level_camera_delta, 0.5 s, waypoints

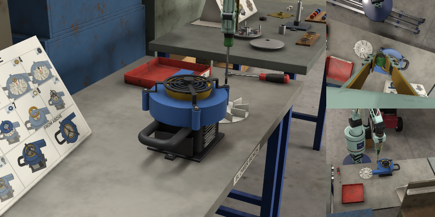R 169 285 1192, 0 100 0, -32 0 -95, 30. Base. Camera 603, 0 40 92, 100 0 0

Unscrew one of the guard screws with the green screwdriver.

R501494500500577500470 B500500500
